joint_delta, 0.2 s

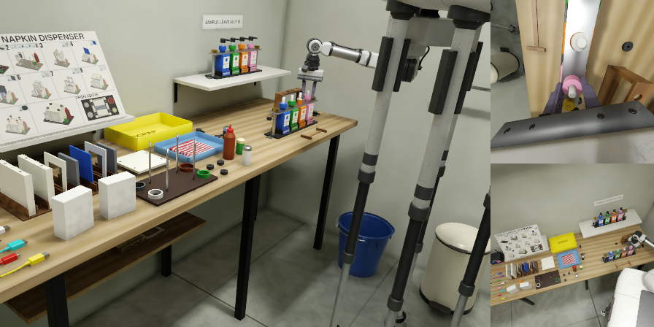R joints 40 81 -84 110 84 -99 103, 698 115 139, 0 0 -100, 57 82 0, 33. Torso joints 660. Base. Camera -1062 1085 581, 86 -34 -38, -33 -94 8

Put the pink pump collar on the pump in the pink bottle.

R500487506502489490797468 B500500500
